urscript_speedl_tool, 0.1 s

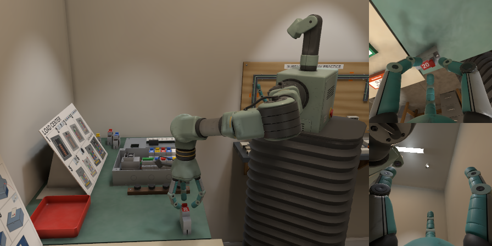R 440 259 1512, -8 -99 -13, -51 -8 85, 142, tips 0 -82 147, 71 41 147, -71 41 147. L 7 517 881, 0 100 0, -16 0 99, 39, tips 0 27 147, 24 -14 147, -24 -14 147. Base. Camera 604, 0 29 96, 100 -1 0

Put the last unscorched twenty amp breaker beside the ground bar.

speedl(in_tool([0.000, 0.000, 0.000, 0.00, 0.00, 0.00]), a=5) # right
rq_move(0) # right
set_thumb([0.000, 0.000, 0.000]) # right
set_index([0.000, 0.000, 0.000]) # right
set_middle([0.000, 0.000, 0.000]) # right
speedl(in_tool([-0.003, 0.002, 0.044, 0.00, 0.00, 0.00]), a=5) # left
rq_move(197) # left
set_thumb([0.000, -0.051, 0.000]) # left
set_index([-0.039, 0.015, 0.001]) # left
set_middle([0.037, 0.029, 0.001]) # left
set_base([0.000, 0.000, 0.00])
